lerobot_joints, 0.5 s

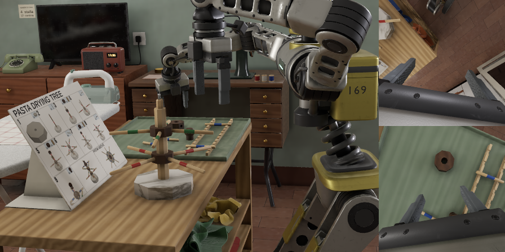R joints 111 72 -124 78 -103 80 76, 436 -583 909, -1 -37 -93, -93 -34 14, 77. L joints 6 117 22 115 -53 101 -122, 299 345 1135, 0 0 -100, -42 91 0, 110. Torso joints 380. Base. Camera 301 1658 1391, 4 -97 -24, -100 -3 -4
{"right_j1.pos": 110.9, "right_j2.pos": 72.0, "right_j3.pos": -124.0, "right_j4.pos": 77.8, "right_j5.pos": -102.7, "right_j6.pos": 80.1, "right_j7.pos": 75.5, "right_grip.pos": 70, "left_j1.pos": 5.7, "left_j2.pos": 117.4, "left_j3.pos": 21.7, "left_j4.pos": 114.9, "left_j5.pos": -52.8, "left_j6.pos": 100.6, "left_j7.pos": -122.4, "left_grip.pos": 100, "t1.pos": 379.6, "forward.pos": 0.0, "left.pos": 0.0, "turn_left.pos": 0.0}

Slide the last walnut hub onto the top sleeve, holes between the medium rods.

{"right_j1.pos": 102.7, "right_j2.pos": 69.4, "right_j3.pos": -123.9, "right_j4.pos": 63.0, "right_j5.pos": -107.0, "right_j6.pos": 70.8, "right_j7.pos": 91.1, "right_grip.pos": 70, "left_j1.pos": 5.7, "left_j2.pos": 117.4, "left_j3.pos": 21.7, "left_j4.pos": 114.9, "left_j5.pos": -52.8, "left_j6.pos": 100.6, "left_j7.pos": -122.4, "left_grip.pos": 100, "t1.pos": 379.6, "forward.pos": -0.2, "left.pos": 0.0, "turn_left.pos": 0.0}
